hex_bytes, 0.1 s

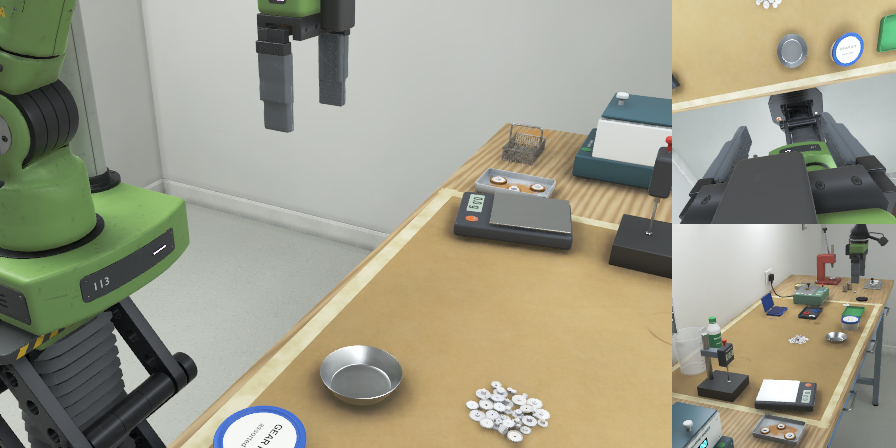R -29 182 641, 0 100 0, -48 0 -88, 94. Camera 475, 0 44 90, 100 0 0

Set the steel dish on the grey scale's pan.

7F97FD802800800800000
